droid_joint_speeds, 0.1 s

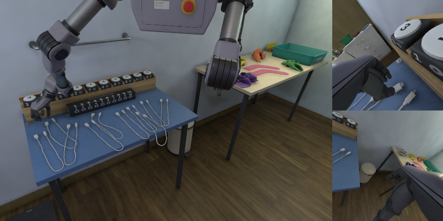R joints -52 -8 136 0 -47 -8, 190 -251 205, 0 0 -100, 100 0 0, 96, tips 15 -12 123, 26 105 124, 5 106 125, -16 106 122, -40 102 103. L joints -38 41 66 16 -56 135, 0 692 52, 0 -1 -100, 64 -77 1, 23, tips 15 -28 125, 22 -66 125, 5 -65 125, -11 -40 66, -27 -38 60. Torso joints 641. Base. Camera -812 -66 695, 84 8 -54, 12 -99 4

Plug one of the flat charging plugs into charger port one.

[0.00, 0.00, 0.00, 0.00, 0.00, 0.00, 0.00, 0.000, 0.000, 0.000, 0.000, 0.000, 0.000, 0.000, 0.000, 0.000, 0.000, 0.000, 0.000, 0.000, 0.000, 0.000, 0.05, -0.03, -0.08, -0.02, 0.03, -0.03, 0.76, 0.000, 0.000, 0.000, 0.000, 0.000, 0.000, 0.000, 0.000, 0.000, 0.000, 0.000, 0.000, 0.000, 0.000, 0.000, -0.001, 0.000, 0.000, 0.00]
